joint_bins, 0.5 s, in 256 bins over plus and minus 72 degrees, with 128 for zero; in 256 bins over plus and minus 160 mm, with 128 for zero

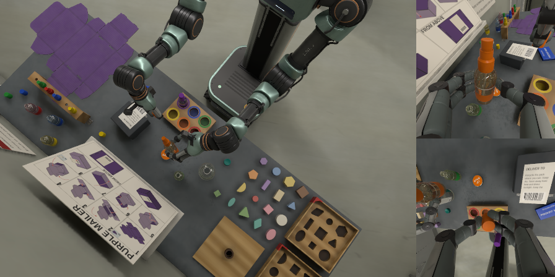R joints 47 -11 68 9 -109 106, 636 -85 229, 6 28 -96, -8 -96 -28, 9, tips 0 -13 144, 12 11 146, -12 16 146. L joints 31 -7 79 34 -72 20, 694 44 225, 53 -62 -58, -85 -43 -31, 31, tips 0 23 144, 12 -25 147, -12 -24 146. Torso joints 843. Base. Camera 732 239 1303, -13 -10 -99, -62 78 0

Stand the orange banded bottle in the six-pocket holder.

153 123 102 138 138 128 0 128 128 128 128 128 128 128 128 128 128 128 128 128 128 128 32 128 128 128 128 128 128 128 128 128 128 128 128 128
